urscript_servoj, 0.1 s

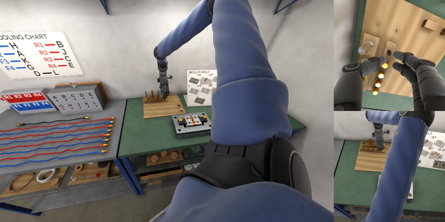R joints -43 137 8 90 -46 35 -36, 750 -632 79, -6 3 -100, -95 32 7, 16, tips 0 -20 176, 15 19 178, -15 19 177. Torso joints 663. Base. Head -44 40. Camera 118 -67 608, 55 -52 -65, -69 -72 0
servoj([-0.7516, 2.3986, 0.1386, 1.5753, -0.8036, 0.6161, -0.6288])
rq_move(228)
set_thumb([0.000, -0.020, 0.176])
set_index([0.015, 0.019, 0.178])
set_middle([-0.015, 0.019, 0.177])
set_torso([0.663])
set_base([0.000, 0.000, 0.0000])
set_head([-0.7611, 0.6993])

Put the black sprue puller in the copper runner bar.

servoj([-0.7512, 2.3984, 0.1389, 1.5758, -0.8039, 0.6156, -0.6274])
rq_move(223)
set_thumb([0.000, -0.022, 0.177])
set_index([0.015, 0.020, 0.178])
set_middle([-0.015, 0.021, 0.178])
set_base([0.000, 0.000, -0.0001])
set_head([-0.7597, 0.6994])
